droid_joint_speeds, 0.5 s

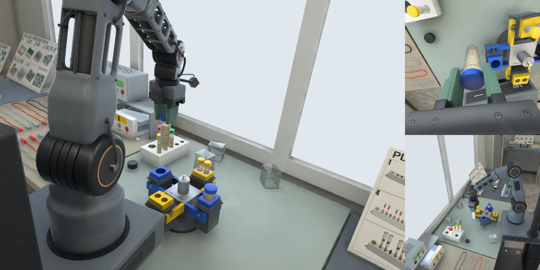R joints -8 7 119 0 54 19, 429 53 252, 0 0 -100, -20 -98 0, 32. Torso joints 589. Base. Camera -272 -369 591, 83 35 -43, 43 -90 9

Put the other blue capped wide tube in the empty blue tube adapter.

[0.00, 0.04, -0.03, 0.00, 0.01, 0.00, 0.75, 0.000, -0.161, 0.000, 0.005]
